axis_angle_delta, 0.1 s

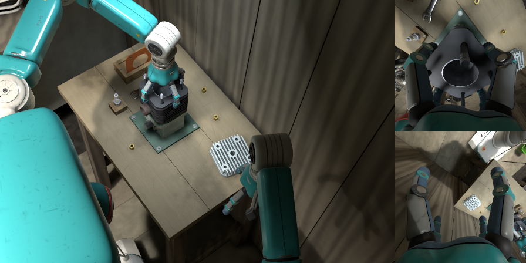R 454 -159 318, 0 0 -100, -1 100 0, 126, tips 0 -73 123, 72 0 123, 0 72 123, -72 0 123. L 429 276 179, -1 0 -100, 99 17 -1, 101, tips 0 58 124, 58 0 124, 0 -57 124, -57 0 124. Base. Camera 94 -497 1399, 26 43 -86, 89 -45 4

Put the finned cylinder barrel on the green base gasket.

right position: -0.1 -0.1 0.0; middle: 0.0 0.0 0.0
left position: -0.1 0.0 0.2; gripper: 8.7; thumb: 0.0 -3.5 -0.3; index: -5.6 0.3 -1.4; middle: 0.2 5.3 -1.4; ring: 5.4 0.3 -1.4
